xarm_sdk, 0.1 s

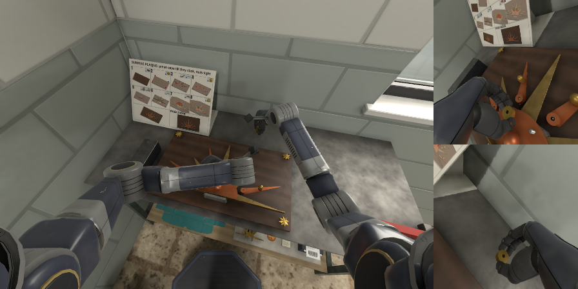R 638 -188 93, 4 0 -100, 100 6 3, 16, tips 15 30 124, 24 62 125, 5 60 125, -10 43 56, -22 42 50. L 432 10 66, 3 3 -100, -71 -70 -4, 17, tips 14 -30 124, 23 -62 125, 6 -62 125, -10 -43 56, -22 -41 51. Base. Head 0 53. Camera 108 -1 683, 60 0 -80, 0 -100 0
right.set_servo_cartesian([637.9, -187.9, 92.6, 178.0, 0.2, 93.5])
right.set_gripper_position(141)
right.move_thumb(15.2, 30.4, 124.1)
right.move_index(24.2, 62.4, 125.5)
right.move_middle(5.5, 60.3, 124.8)
right.move_ring(-10.0, 43.1, 55.6)
right.move_little(-21.9, 41.8, 50.4)
left.set_servo_cartesian([432.2, 10.0, 66.1, -177.6, -0.1, -45.2])
left.set_gripper_position(151)
left.move_thumb(14.2, -29.8, 124.3)
left.move_index(23.2, -62.0, 125.1)
left.move_middle(6.4, -61.6, 125.3)
left.move_ring(-10.0, -43.2, 55.5)
left.move_little(-21.7, -41.4, 50.8)
base.move(0.0, 0.0, 0.0)
head.move(0.0, 52.7)

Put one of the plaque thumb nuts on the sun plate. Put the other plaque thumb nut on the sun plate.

right.set_servo_cartesian([638.0, -188.0, 92.6, 178.0, 0.3, 93.5])
right.set_gripper_position(11)
right.move_thumb(18.5, 50.5, 118.2)
right.move_index(22.2, 49.6, 121.7)
right.move_middle(5.4, 53.3, 121.8)
right.move_ring(-10.1, 43.4, 55.5)
right.move_little(-21.2, 41.0, 51.1)
left.set_servo_cartesian([431.7, 8.9, 63.5, -177.6, -0.1, -45.1])
left.set_gripper_position(18)
left.move_thumb(16.1, -48.6, 118.7)
left.move_index(21.8, -52.9, 122.2)
left.move_middle(5.8, -52.9, 121.7)
left.move_ring(-10.1, -43.5, 55.3)
left.move_little(-21.3, -41.4, 50.8)
base.move(0.0, 0.1, 0.0)
